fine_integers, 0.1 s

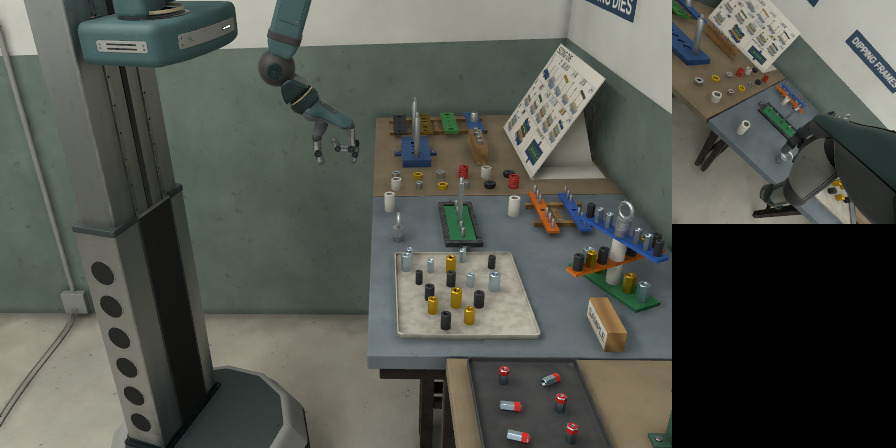R 378 131 172, 0 1 -100, 94 33 0, 35, tips 15 13 124, 15 81 125, 6 44 74. Base. Camera 844 -1046 662, -33 82 -46, 93 35 -4
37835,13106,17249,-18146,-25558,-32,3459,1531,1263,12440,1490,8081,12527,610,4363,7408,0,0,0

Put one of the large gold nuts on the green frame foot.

43479,10674,17340,-19460,-24574,-36,2007,1531,2263,12440,1490,6881,12528,609,4362,7396,-2,0,0
